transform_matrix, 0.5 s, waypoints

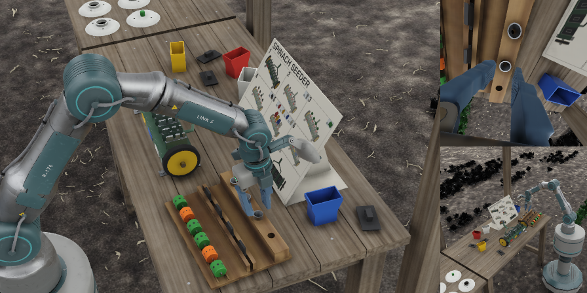R 567 -263 93, 12 -3 -99, 95 -30 12, 34. Base. Camera -196 -1028 1196, 49 59 -64, 74 -67 -5
matrix: 0.301 0.946 0.120 0.567 0.954 -0.299 -0.035 -0.263 0.003 0.124 -0.992 0.093; gripper: 0.034
base: 0.000 0.000 0.000

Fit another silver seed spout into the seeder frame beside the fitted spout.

matrix: 0.300 0.946 0.120 0.565 0.954 -0.298 -0.035 -0.259 0.003 0.125 -0.992 0.059
